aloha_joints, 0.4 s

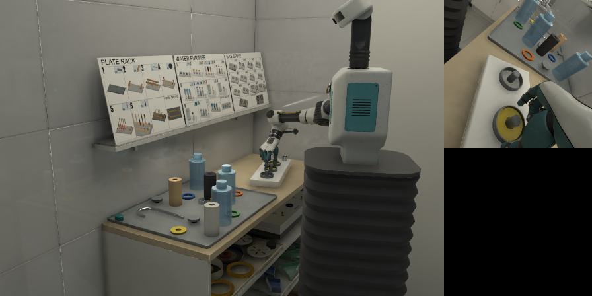R joints 9 63 54 100 -87 -98, 309 -599 66, 0 1 -100, 46 89 1, 46, tips 15 5 124, 15 88 126, 6 44 69, -10 42 61, -22 40 56. Torso joints 425. Base. Camera 162 1466 654, 18 -95 -24, -98 -19 0
[0.163, 1.101, 0.950, 1.740, -1.510, -1.705, 0.48, 0.015, 0.005, 0.124, 0.015, 0.088, 0.126, 0.006, 0.044, 0.069, -0.010, 0.042, 0.061, -0.022, 0.040, 0.056, 0.425, 0.000, 0.000, 0.000]

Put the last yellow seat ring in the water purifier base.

[0.097, 1.174, 1.048, 1.829, -1.485, -1.638, 0.46, 0.015, 0.006, 0.125, 0.015, 0.088, 0.126, 0.006, 0.043, 0.074, -0.011, 0.042, 0.064, -0.021, 0.039, 0.059, 0.425, 0.000, 0.000, 0.000]
